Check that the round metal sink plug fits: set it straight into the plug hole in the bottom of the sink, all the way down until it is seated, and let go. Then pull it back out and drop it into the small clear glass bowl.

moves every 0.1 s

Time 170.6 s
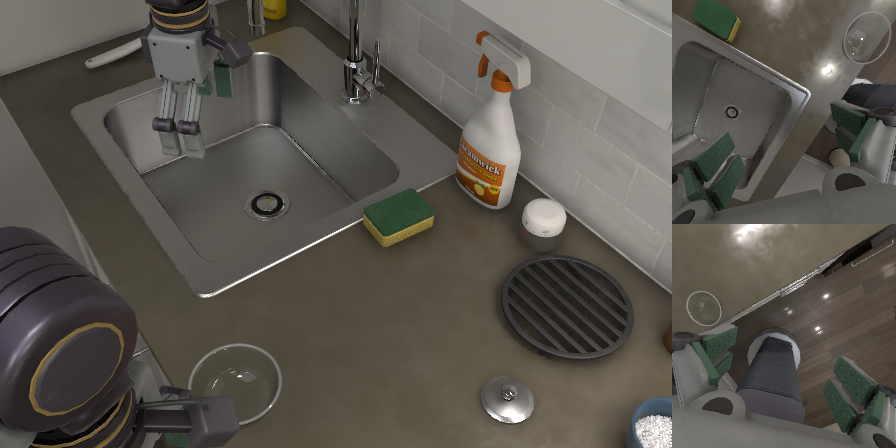C547 R465626300500600500482500402112e398587227 L459645432500600500482500402112e361605451

R498499499 L498498499500500500460
L502500497500500499460
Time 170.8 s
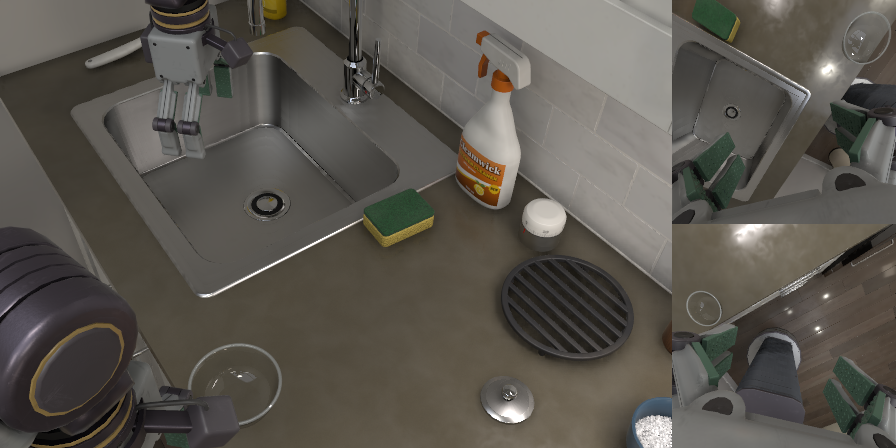C547 R465627300500600499482500402112e398587227 L459645432500600500482500402109e361605451

L507502494500500498460
L517506487500500497460
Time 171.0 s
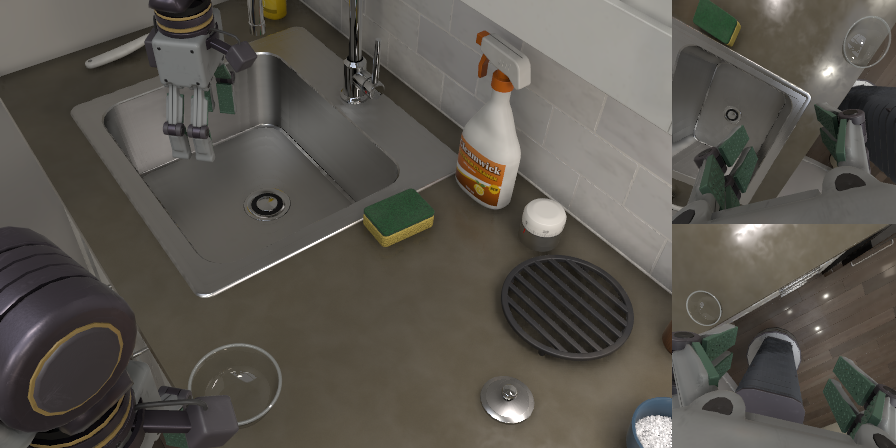C547 R465627300500600499482499402112e397587227 L461646431501600500482500402074e362606451

L528510479499500495460
L535514475498500494480
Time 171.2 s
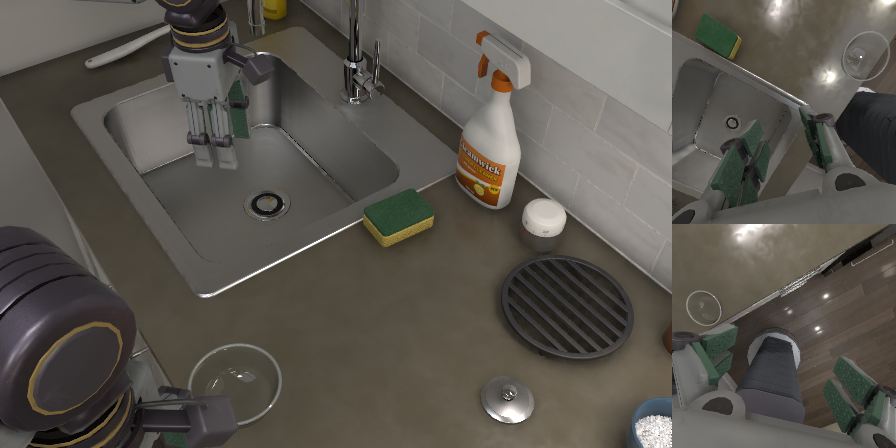C547 R465627300500600499482499402112e398587227 L468649426505600499481500402044e367606451

L536515474499500494500e533511501
L535514474499499493500e533509499
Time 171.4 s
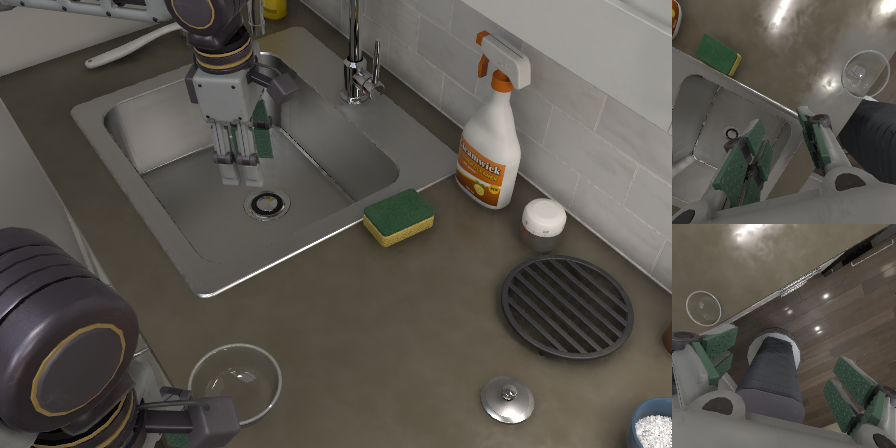C547 R465627300500600499482499402112e398587227 L476653421508600499482501402044e374608451

R498498499 L535514474498499493500
L535513474498500493500
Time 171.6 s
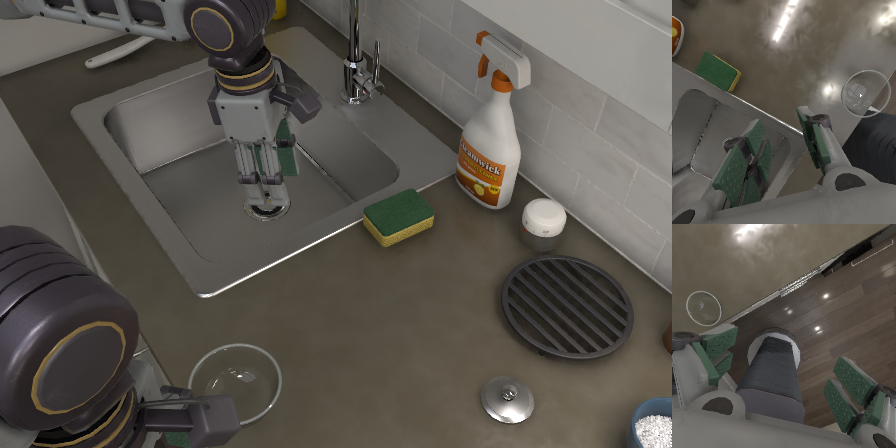C547 R465626300500600499482499402112e398587227 L484656416512599498482500402044e380608450

L536514474498500493500
L539514472498499492500
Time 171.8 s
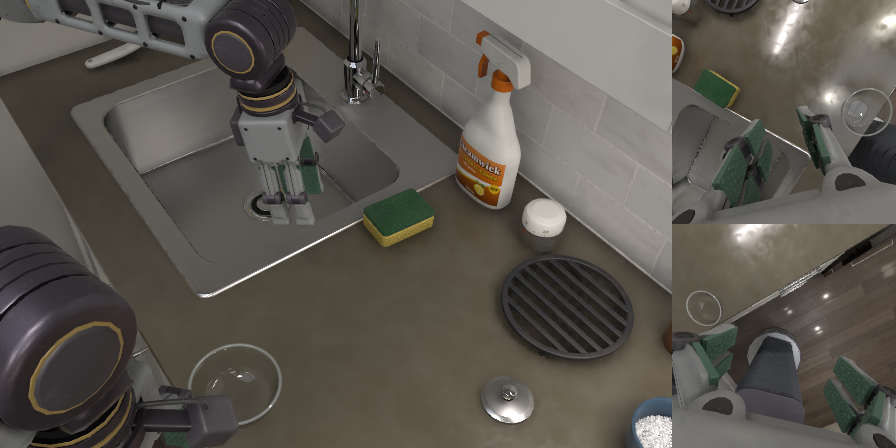C547 R465626300500600499482499402112e397587227 L489658412516599498482500402044e385606448

L541516471498499491500
L544517469498500491500
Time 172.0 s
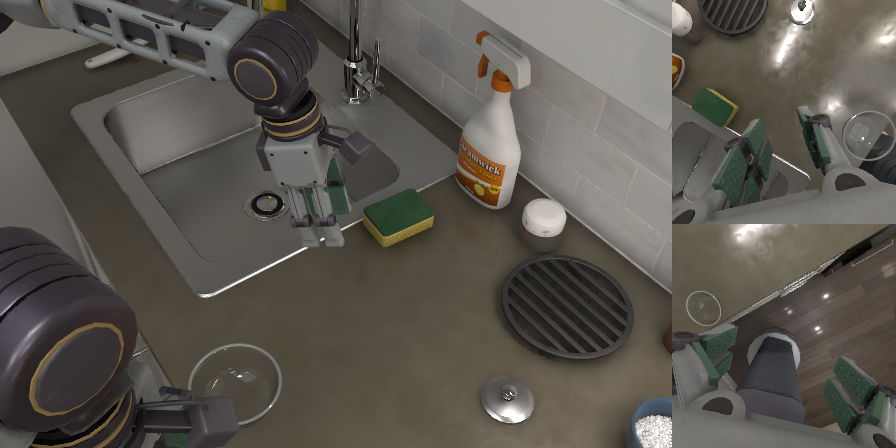C547 R465627299500600499482499402112e397587227 L501663405522597497483500401044e392604444

L545518468498500491500
L545517468498500491500
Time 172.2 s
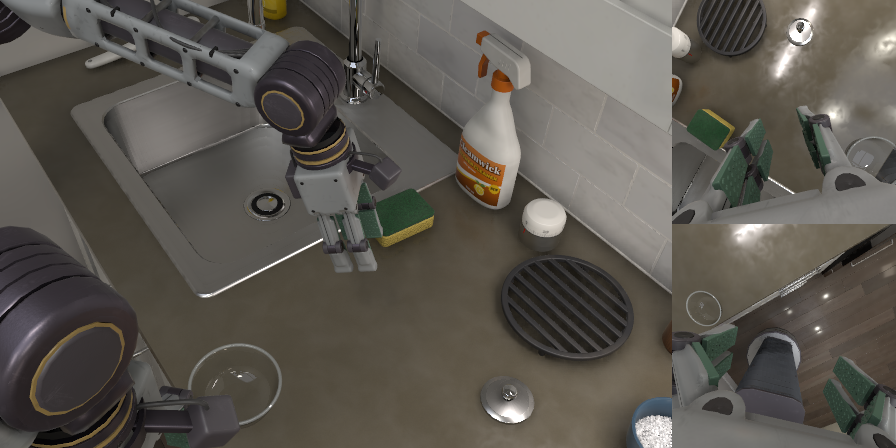C547 R465627299500600499482499402112e397587227 L510667399528596496483500401044e399602439

L544517468498499491500
L545517468498499491500
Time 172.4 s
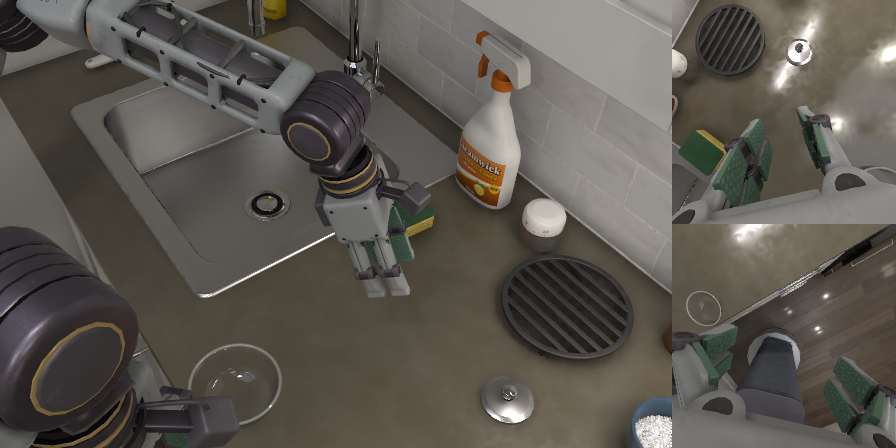C547 R465627300500600499482499402112e397587227 L520671392533594495484500401044e406601434

L545517468498500491500e537501468
L545517467498500491500
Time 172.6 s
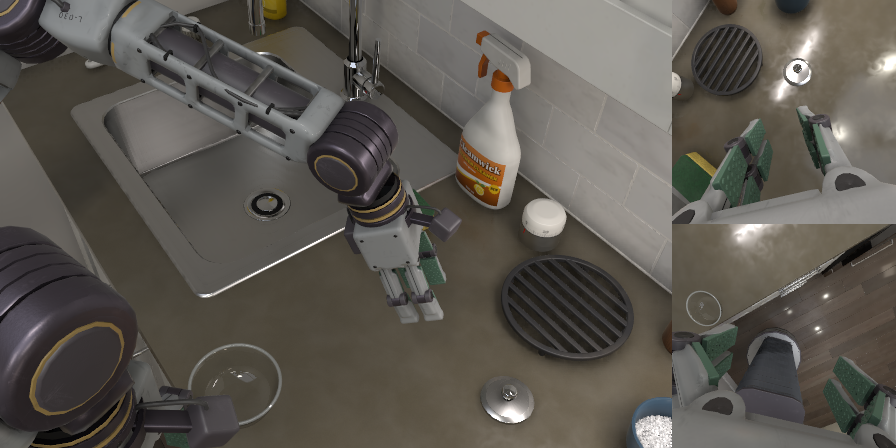C547 R465626300500600499482499402112e397587227 L527674388537593494484500401044e414601428

L545517467498500491500
L544517468498499491500
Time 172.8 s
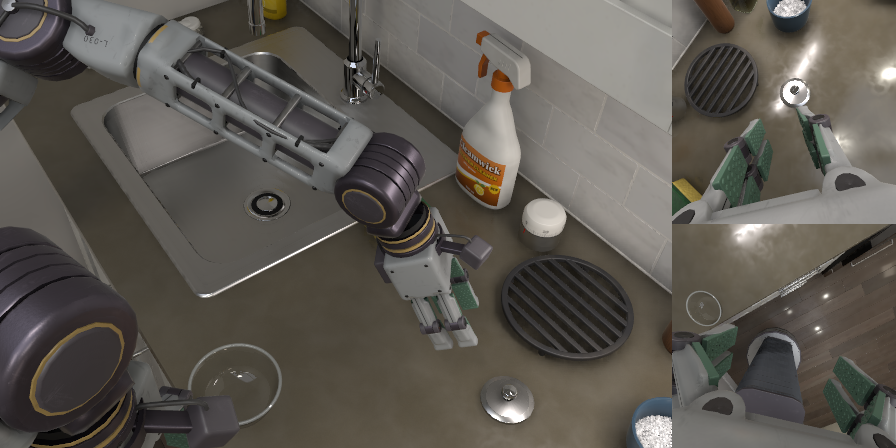C547 R465627299500600499482499402112e397587227 L540679380543590493484500401044e421603421

L543516469498499491500
L540515471498500492500e532526472
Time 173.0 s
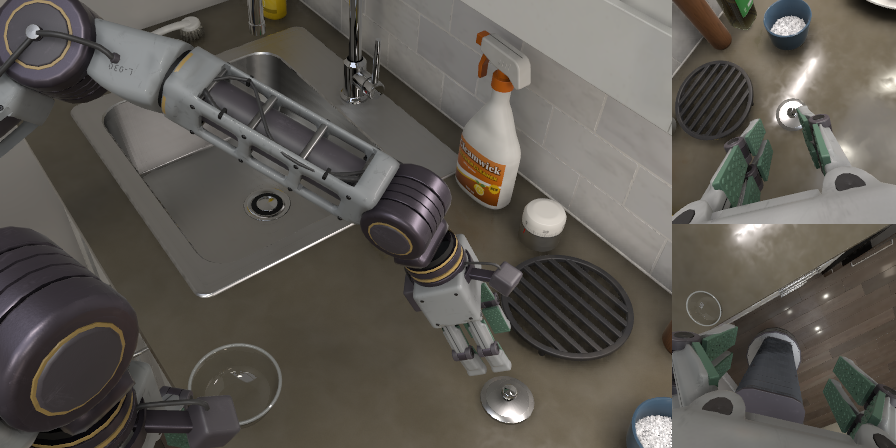C547 R465627299500600499482499402112e397587227 L549683374548588493485500401044e428606414

L533512476499500493500e527526477
L523508484499500495500e519518481
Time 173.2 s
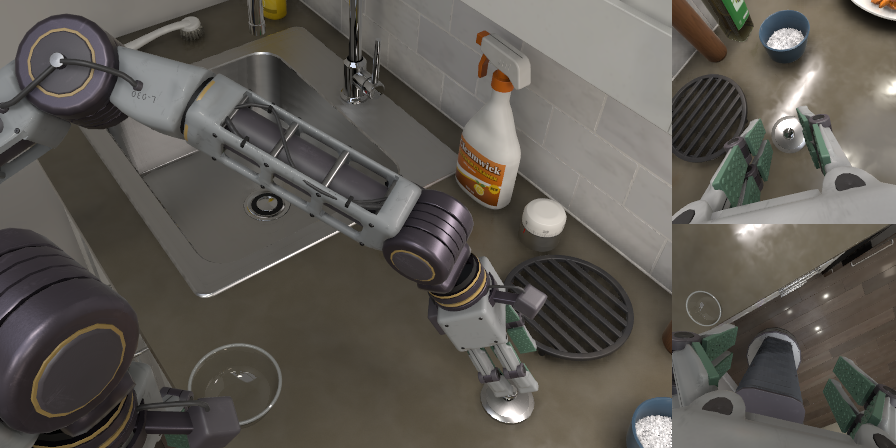C547 R466627299500600499482499402112e397587227 L555686369551586492485500401044e433611410

L513502489499500496500e511510487
hold
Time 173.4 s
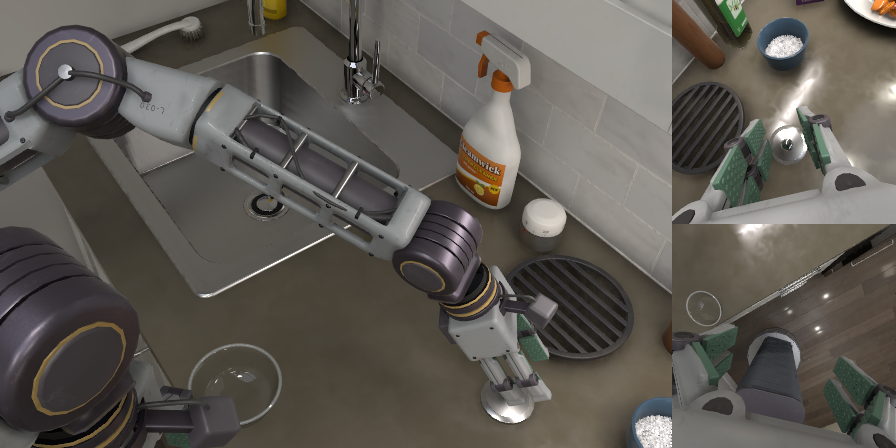C547 R465627300500600499482499402112e397587227 L558687368553585492485500401044e435612407

L499498498
hold
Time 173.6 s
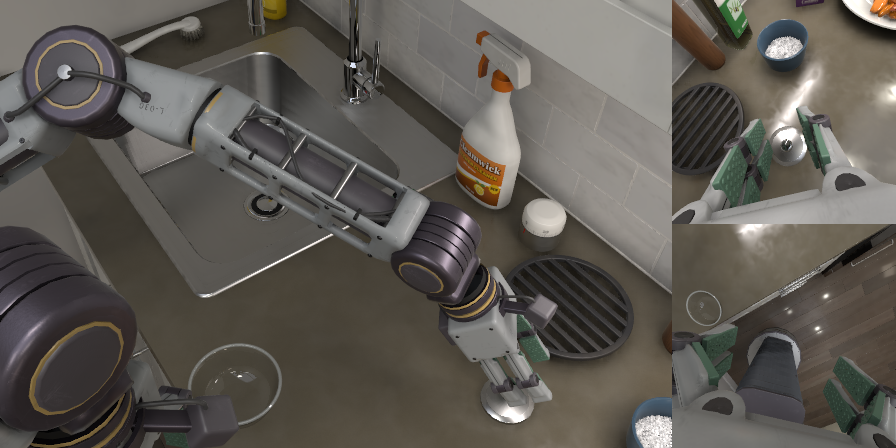C547 R465626300500600499482499402112e397587227 L558686368553584491485500401044e435613407

hold
hold
hold
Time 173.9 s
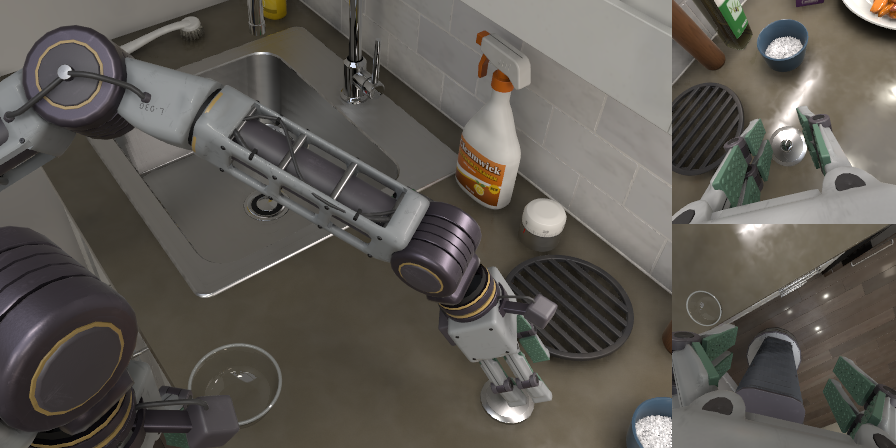C547 R465627299500600499482499402112e397587227 L558686368553584491485500401044e435613407

L498496499
L497496499
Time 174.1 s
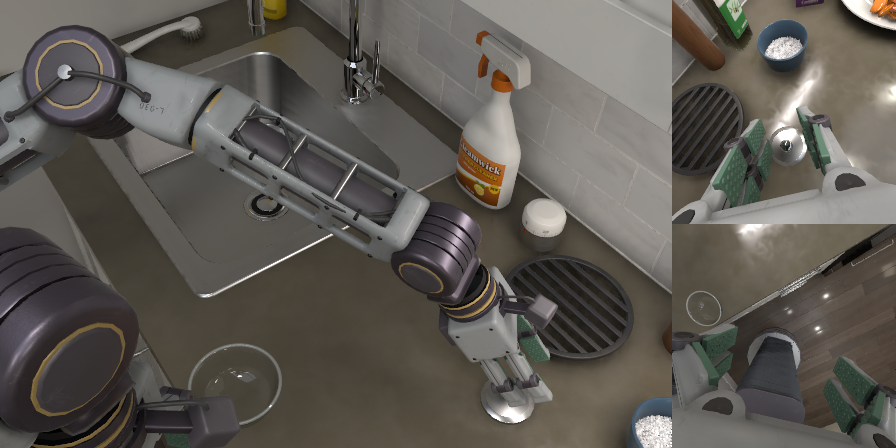C547 R465627299500600499482499402112e397587227 L558686367553584491485500401044e435613407

hold
hold
hold
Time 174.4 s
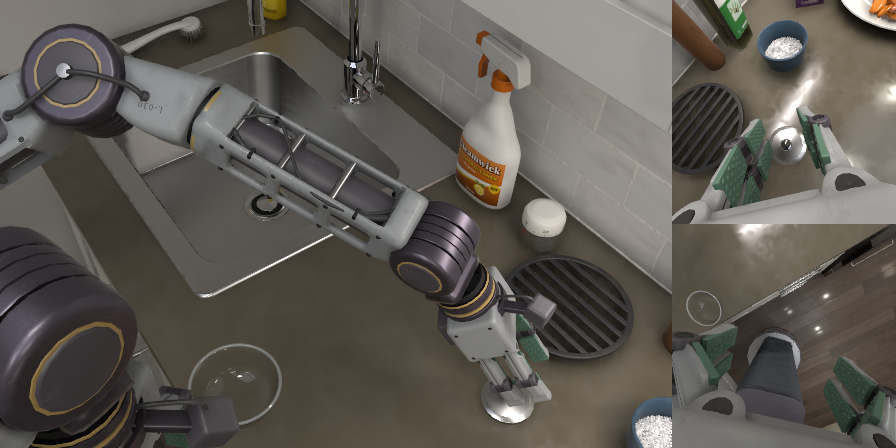C547 R465626300500600499482499402112e397587227 L558686368553584491485500401044e435612407

L500503503
L500509506
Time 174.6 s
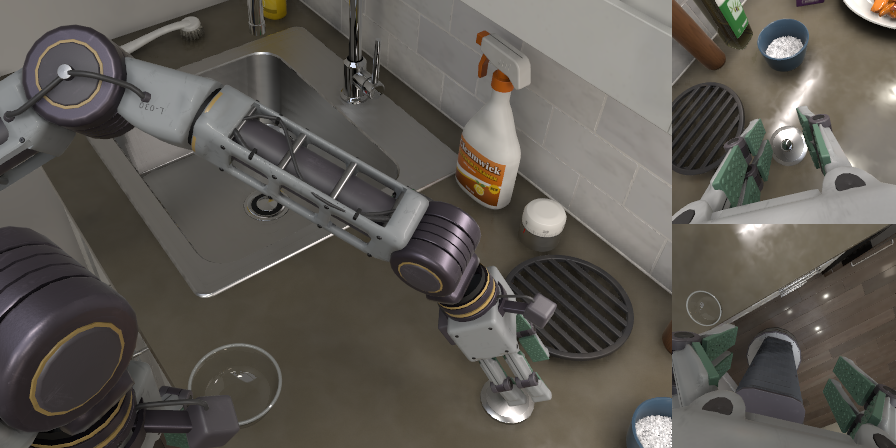C547 R465626299500600499482500402112e397587227 L558687368553584491485500401044e435613407

L500516505
L499520502
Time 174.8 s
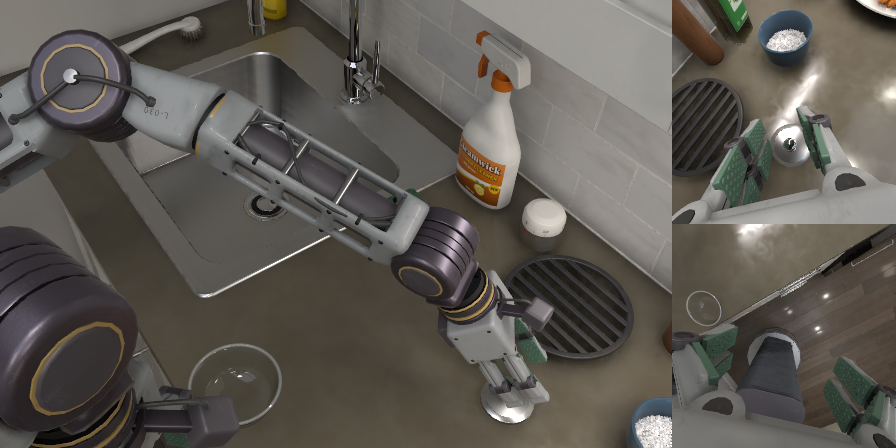C547 R465626300500600499482499402112e397587227 L558691369553584491484500401044e436614408

L498518501
L498512500
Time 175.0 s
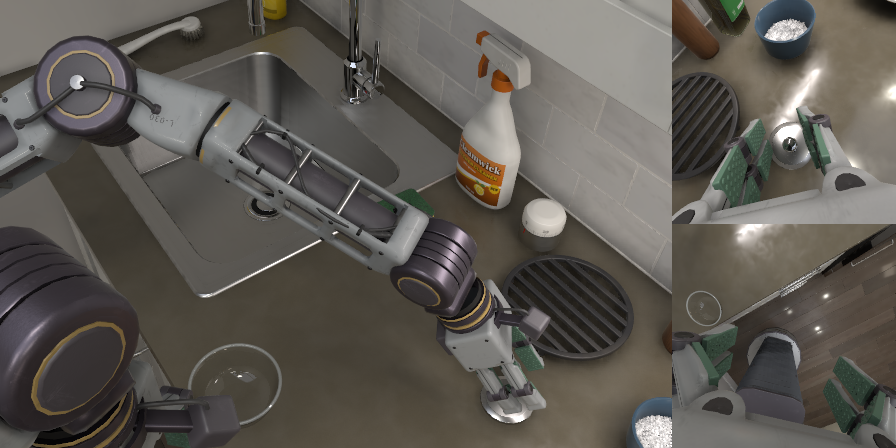C547 R465627300500600499482499402112e397587227 L558695370553584491484500401044e436616408

L498505499
hold
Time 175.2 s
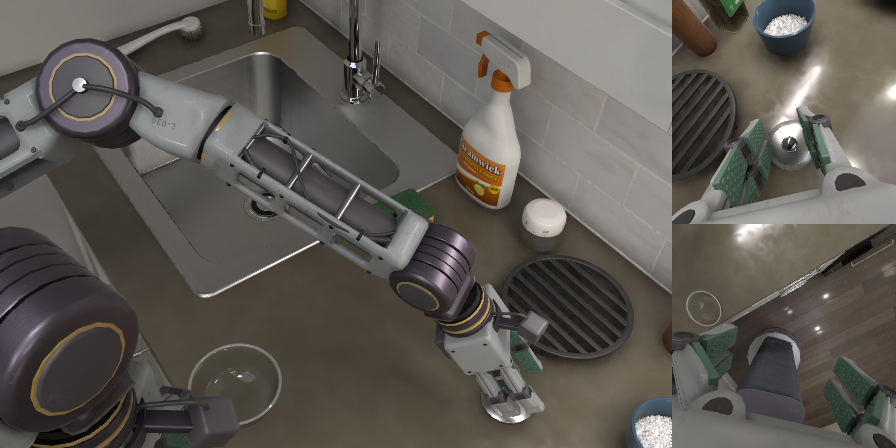C547 R465627300500600499482499402112e397587227 L558697370553584491484500401044e437617408

hold
L498498499500500500460
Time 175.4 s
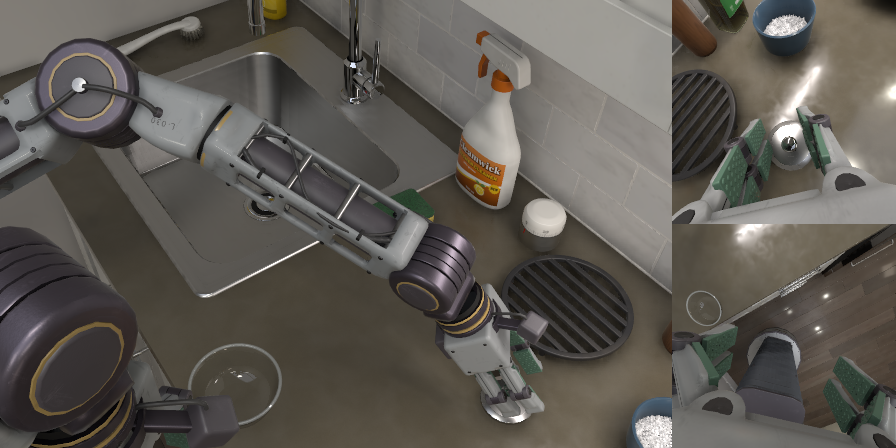C547 R465626300500600499482499402112e397587227 L558696370553584491484500401044e437617408

L499498499500500500460
L499498499500500500460
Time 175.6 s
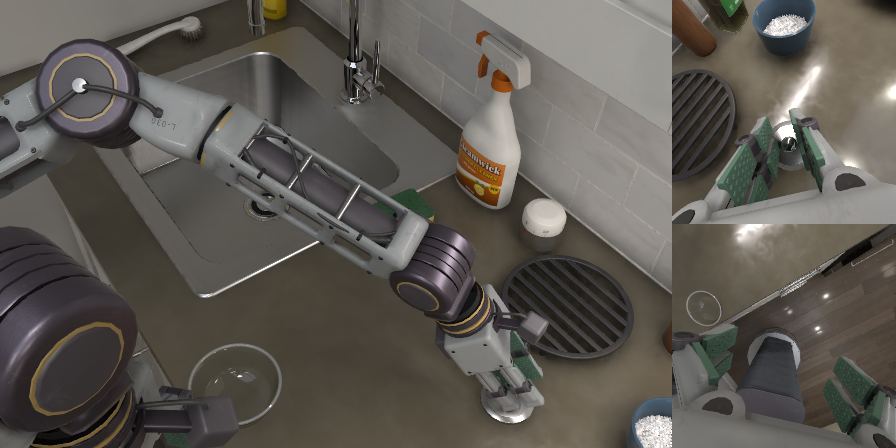C547 R465626300500600499482499402112e397587227 L558697370553584491484500401019e437617408

hold
hold
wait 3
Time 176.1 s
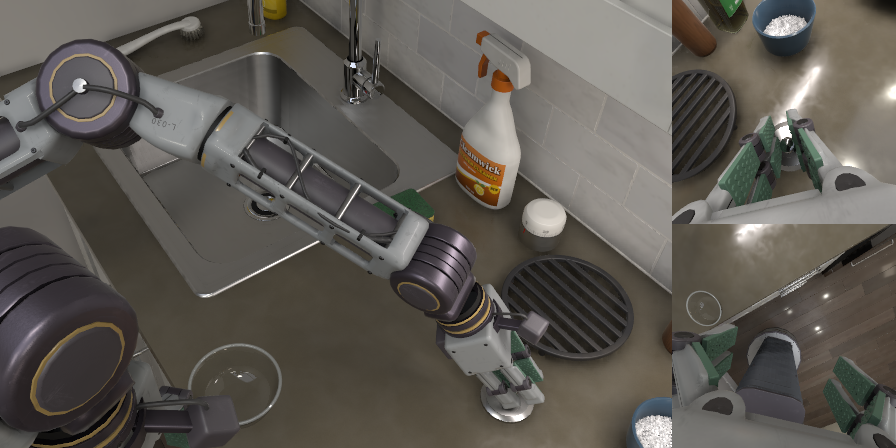C547 R465627300500600499482499402112e397587227 L558697370553584491484500401019e437617408

L498491500
L497483501
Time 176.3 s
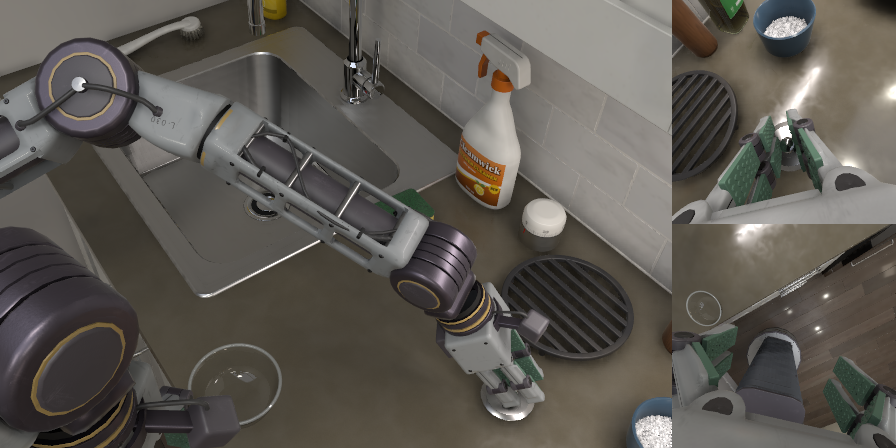C547 R465627300500600499482499402112e397587227 L558695370553584491484500401019e437616408

L494469505500498500500
L488463512501497500500
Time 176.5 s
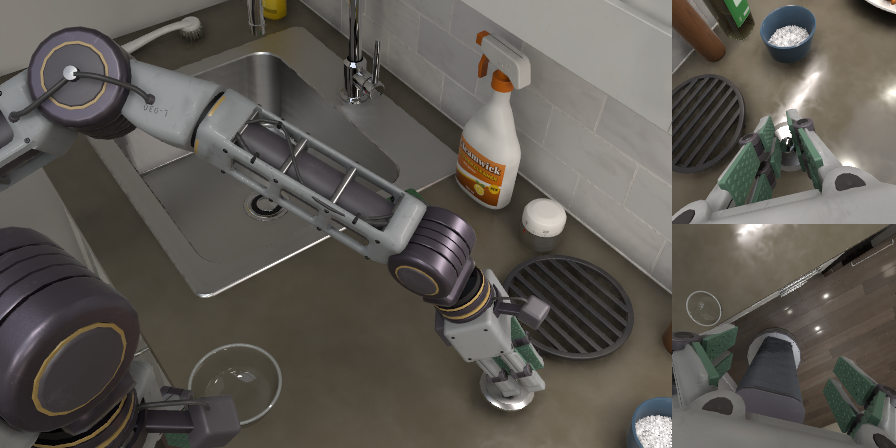C547 R466627300500600499482499402112e397587227 L557691371553584492485500401019e435614409

L478466525501494500500
L469478537500492500500e476490532
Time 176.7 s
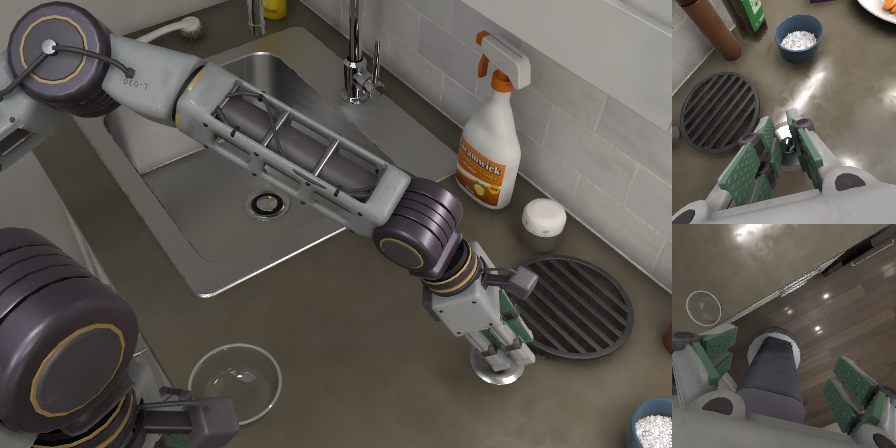C547 R465627299500600500482500402112e397587227 L552682377554584495491500400019e431609413

L465489545500490500500e472495538
L464497546500490500500e472496534
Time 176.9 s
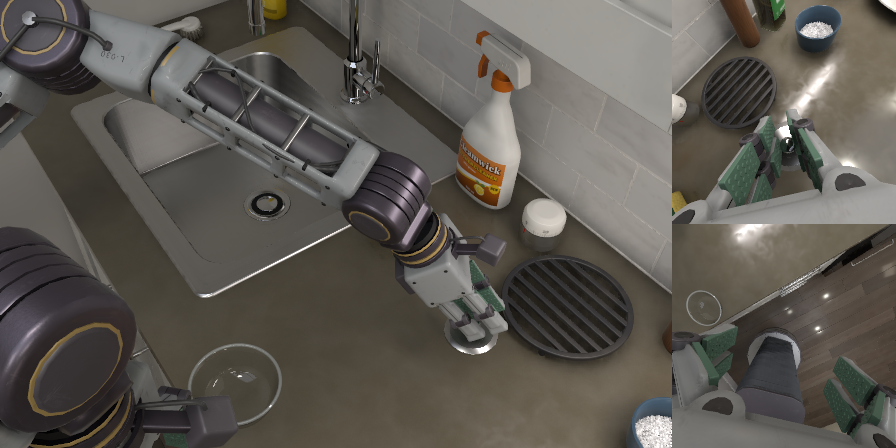C547 R465626300500600499482500402112e397587227 L544681387554584499498500400019e424608422

L464499545500489501500
L464500544501489501500
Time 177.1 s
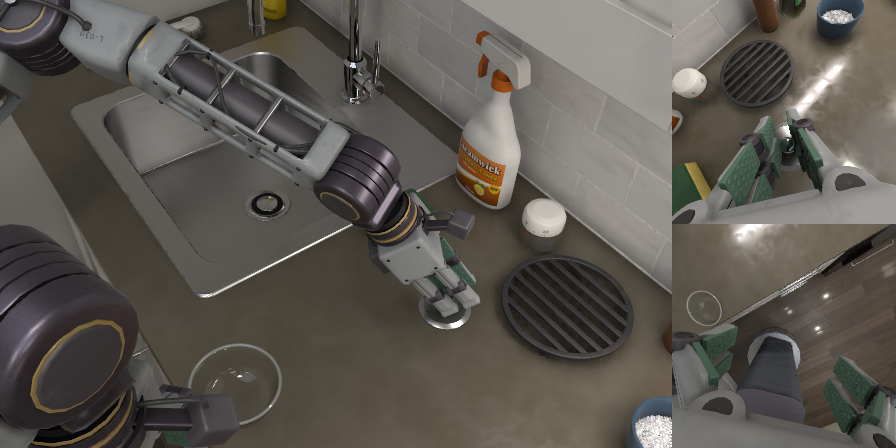C547 R465627300500600499482499402112e397587227 L537681396554584502506499400019e416606429

L466499543501490501500e472496522
L467499542501491501500e472497521
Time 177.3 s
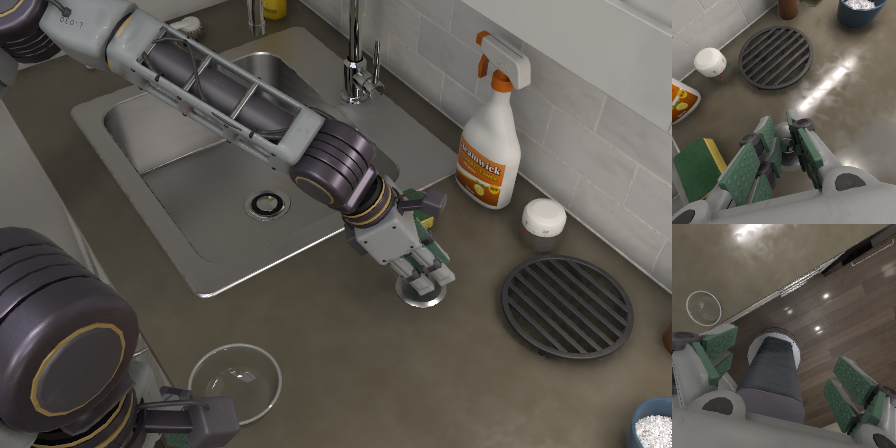C547 R465627299500600500482500402112e397587227 L530682405554584506512500401019e410606435

L467499542500490501500e472502522
L467499542500490500500
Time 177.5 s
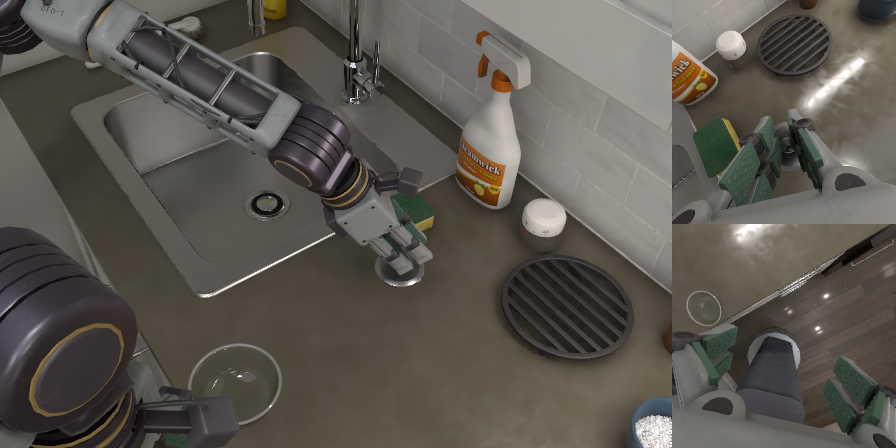C547 R465626299500600500482500402112e397587227 L525682411553584509517500401019e403606440

L468500540501490500500
L470499538501491501500
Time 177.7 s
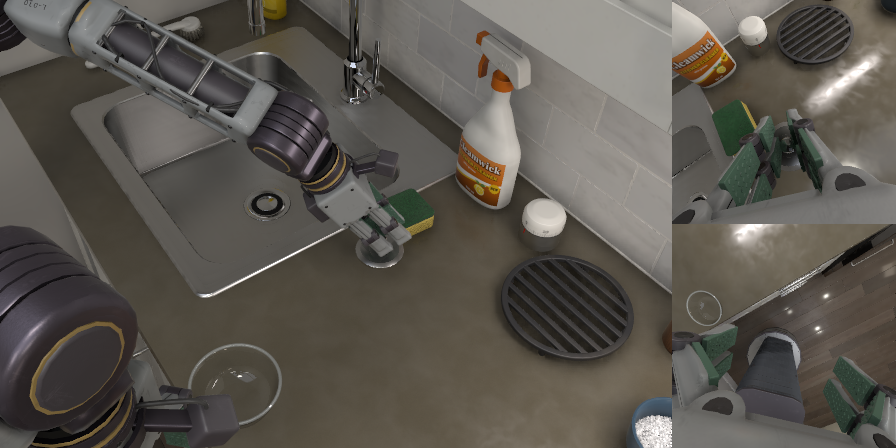C547 R465626300500600499482500402112e397587227 L517682421553584513525499403019e395608445

L472499535501492501500e476501511
L472500535501492501500e477485500
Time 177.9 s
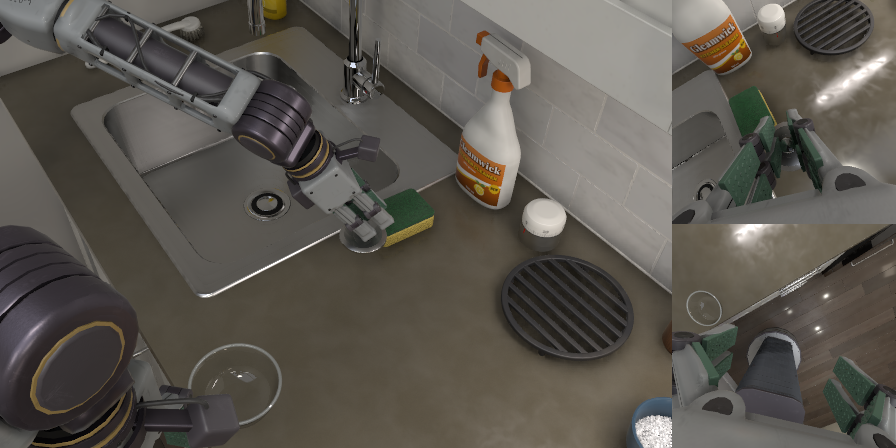C547 R465627300500600499482499402112e397587227 L512682429552584516530499405019e389610448

L470500537501491500500e476478495
L468501540500490500500e475485498
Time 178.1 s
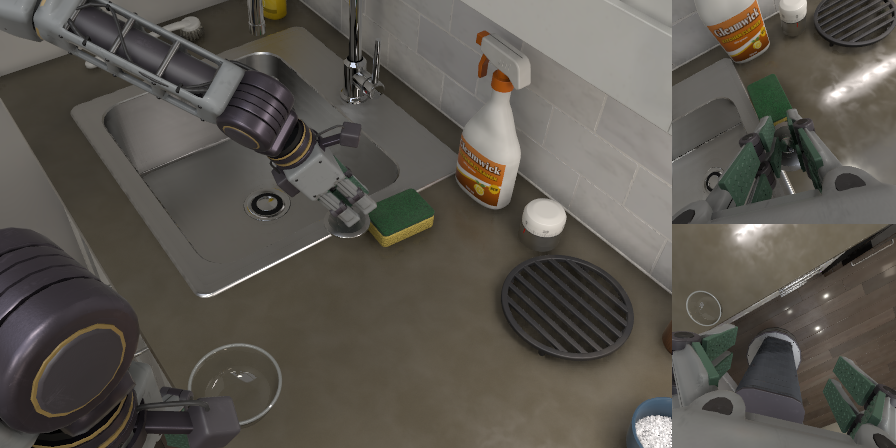C547 R465627299500600500482500402112e397587227 L505683436551584519536499407019e384605447

L467504544500490501500e475491502
L467509547501490501500e478493501
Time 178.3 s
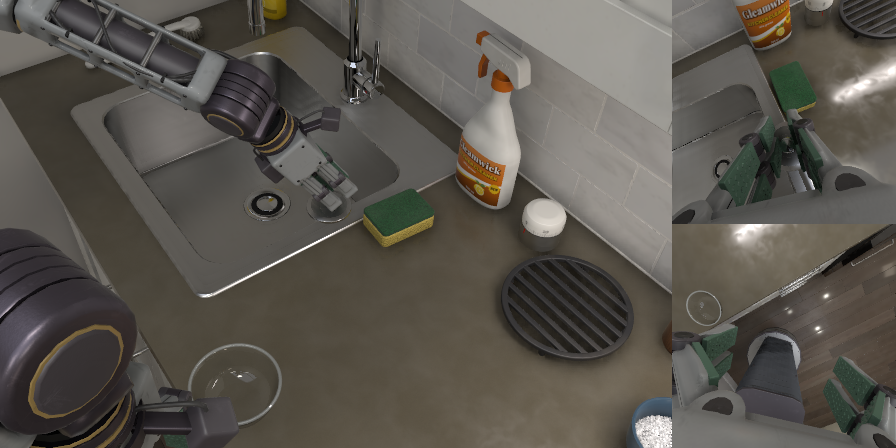C547 R465626299500600500482500402112e397587227 L499684446549584522543499410019e377602448

L468514547501490501500e481494500
L470518546500491500500e483501503
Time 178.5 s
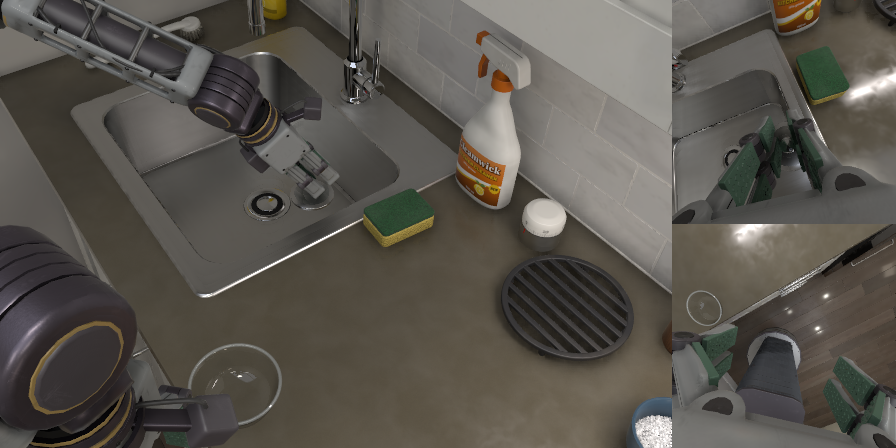C547 R465627300500600499482499402112e398587227 L494687453548584525547500412019e372601448

L472520545500491500500e487505505
L474524543501492500500
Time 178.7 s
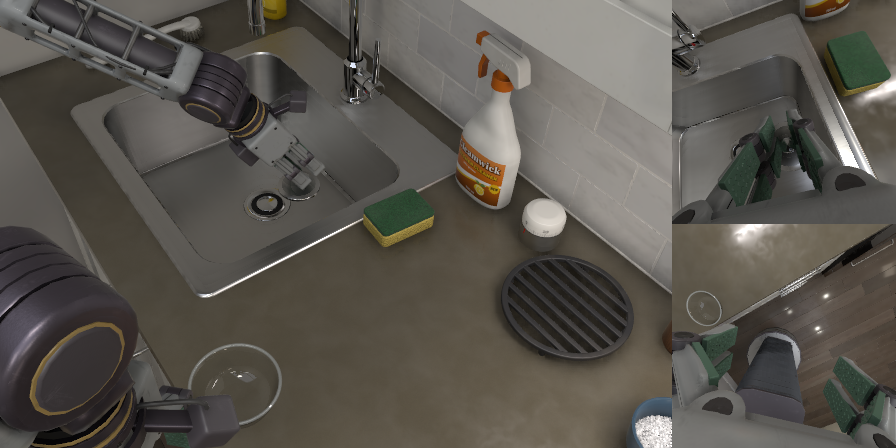C547 R465626300500600499482500402112e398587227 L486693465546584528554499416019e368601449

L476528542501492500500
L478531541500493500500
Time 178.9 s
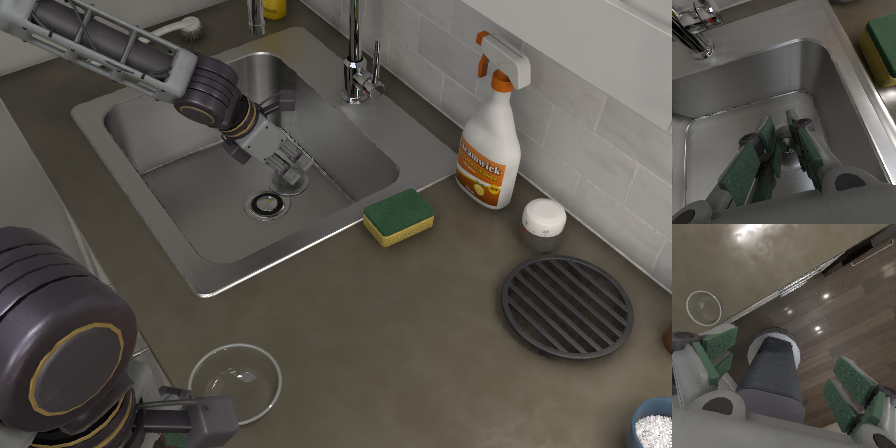C547 R465626299500600499482500402112e398587227 L482700474544584531558499419019e367602449

L480534539500493500500
L481535539501494500500
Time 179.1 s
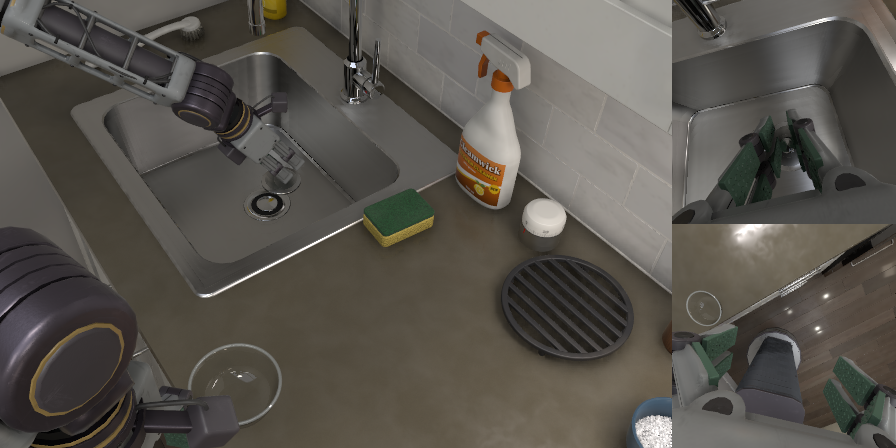C547 R465627300500600499482500402112e398587227 L478708482543584533562499422019e368604450

L481536538501494500500
L482534537500494500500
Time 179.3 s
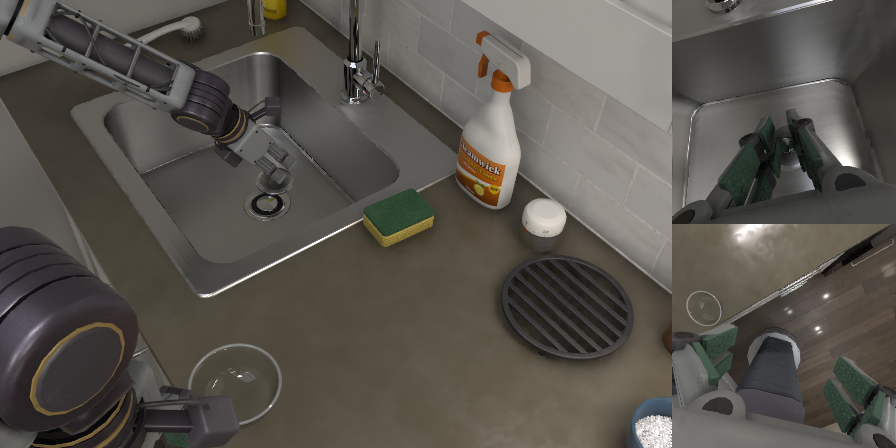C547 R465627300500600499482500402112e398587227 L474716491541584535565500424019e369607452

L483532535500494500500
L486525528501496500500
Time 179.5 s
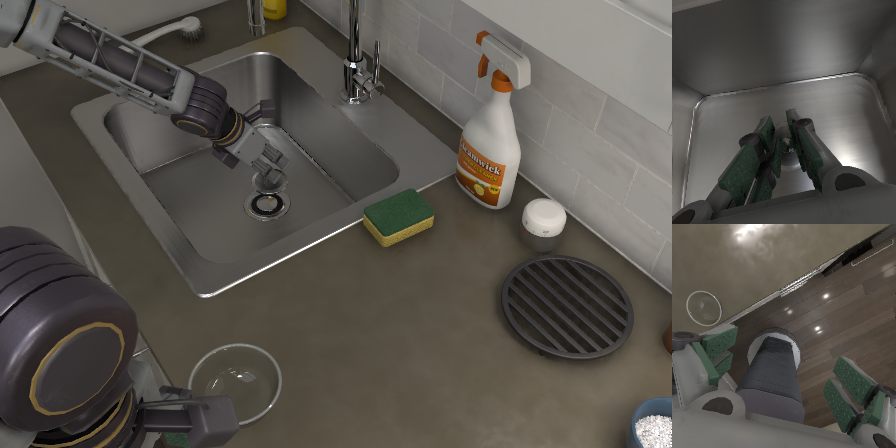C547 R465627300500600499482500402112e398587227 L471721496540584536568499426019e370611453

L490518519501497500500
L494508510500498500500
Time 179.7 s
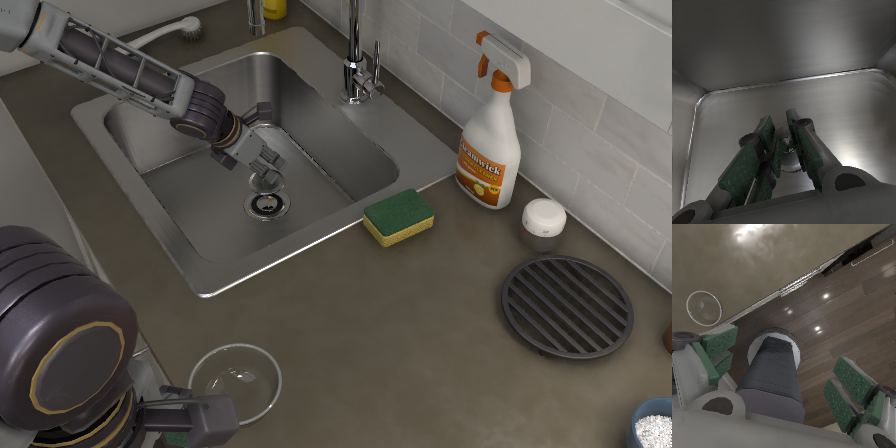C547 R465627300500600499482499402112e397587227 L469726501539584537569500428019e371613454

L497502503
hold
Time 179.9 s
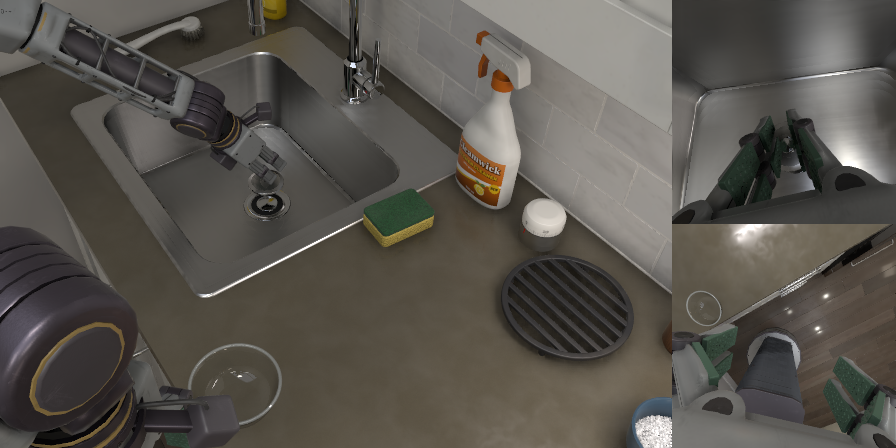C547 R465626300500600499482500402112e397587227 L469727502539584537570500428019e372614455

hold
hold
L498504499
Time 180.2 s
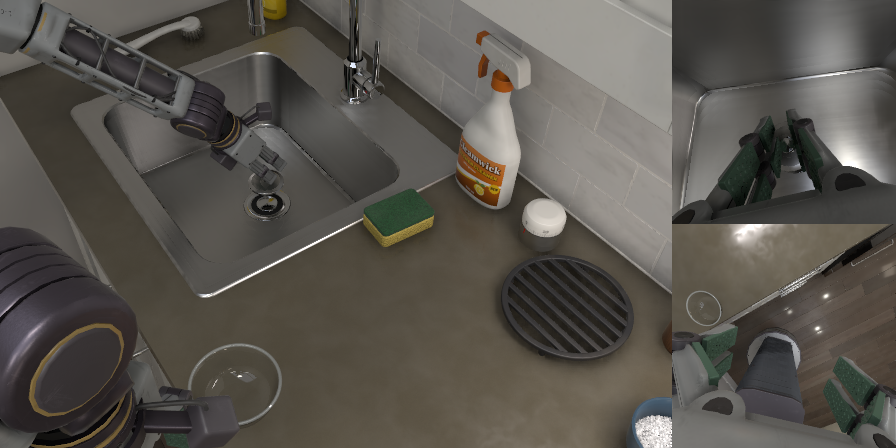C547 R465626299500600499482500402112e397587227 L469727502539584537570500428019e372614455

L498511499
L497520498
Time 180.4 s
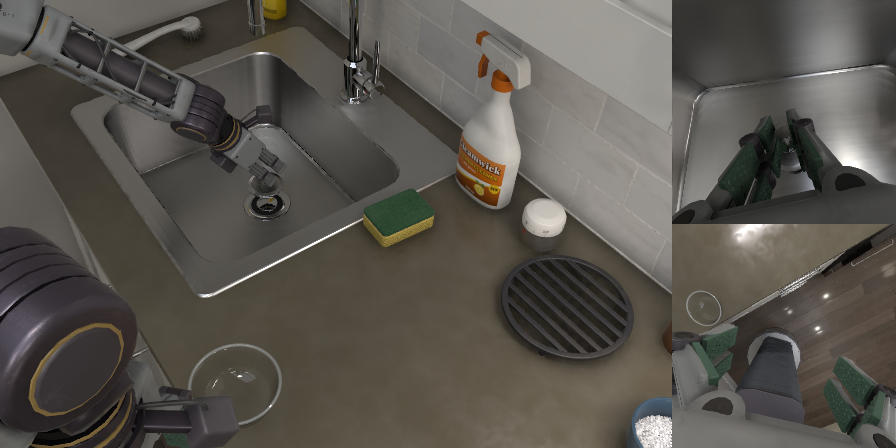C547 R465626299500600499482500402112e398587227 L468729502539584537570500428019e372615455

L498524497
L498521498
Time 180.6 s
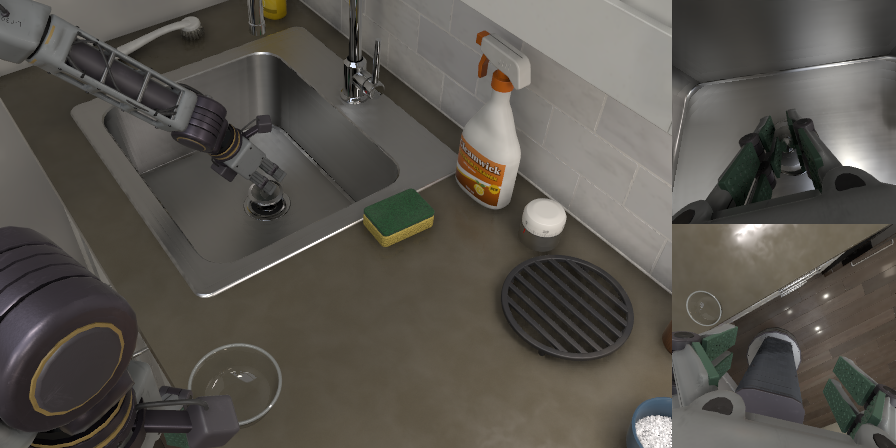C547 R465627300500600499482500402112e398587227 L468735501539584537570500428019e374618456

L498514498
L498508499
